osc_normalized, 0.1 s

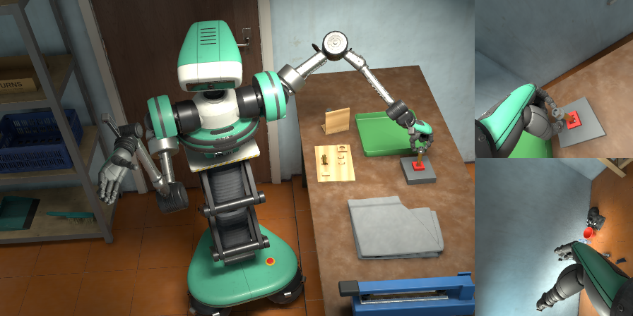R 515 -365 565, 96 23 17, 28 -88 -39, 96, tips 15 -12 123, 21 106 124, 4 106 125, -13 107 122, -28 104 102. L 262 731 135, 1 2 -100, -10 -99 -2, 17, tips 15 -24 124, 15 -69 126, 7 -43 74, -10 -40 66, -21 -40 59. Base. Camera 1652 -223 1574, -74 13 -67, 25 96 -10

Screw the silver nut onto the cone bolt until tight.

[0.000, 0.000, 0.000, 0.000, 0.000, 0.000, -1.00, 0.000, 0.000, 0.000, 0.000, 0.000, 0.000, 0.000, 0.000, 0.000, 0.000, 0.000, 0.000, 0.000, 0.000, 0.000, 0.001, 0.001, 0.003, 0.002, 0.000, 0.322, 0.65, 0.000, 0.000, 0.000, 0.000, 0.000, 0.000, 0.000, 0.000, 0.000, 0.000, 0.000, 0.000, 0.000, 0.000, 0.000, 0.000, 0.000, 0.000]
